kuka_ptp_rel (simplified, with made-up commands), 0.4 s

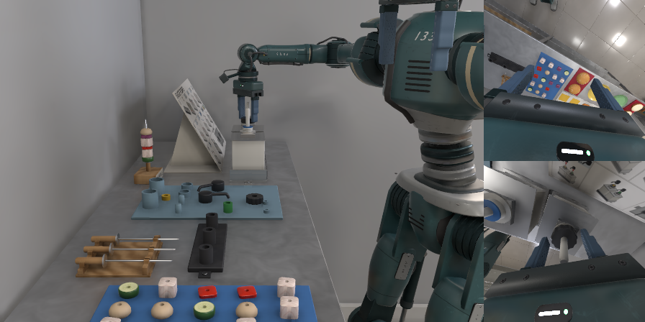R joints 112 102 -110 94 -94 91 -26, 306 -594 1042, 0 0 -100, 33 -94 0, 61. L joints 149 67 -116 106 119 -112 39, 351 348 1294, 0 0 -100, 0 100 0, 110. Torso joints 493. Base. Camera 763 942 1341, -26 -93 -27, -96 27 0

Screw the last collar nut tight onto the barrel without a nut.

R: PTP_REL {A1 1.36, A2 -0.94, A3 7.48, A4 -0.16, A5 0.60, A6 8.84, A7 0.25}
